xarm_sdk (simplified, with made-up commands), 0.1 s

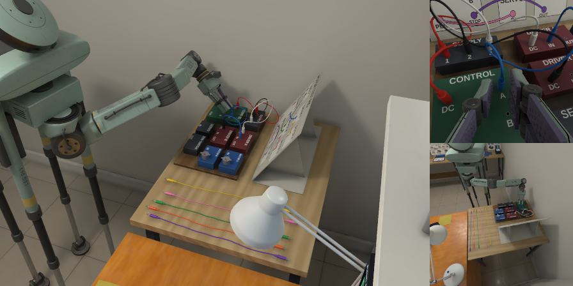R 474 619 93, 77 -6 -63, -5 -100 2, 21. Base. Camera 1243 -664 1059, -43 66 -61, 84 54 0
arm.set_servo_cartesian([474.3, 619.1, 93.5, 178.0, -50.8, -1.5])
arm.set_gripper_position(148)
base.move(0.0, 0.0, 0.0)

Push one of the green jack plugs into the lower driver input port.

arm.set_servo_cartesian([450.5, 615.3, 136.4, 178.3, -42.5, -1.5])
base.move(-0.1, 0.0, 0.0)
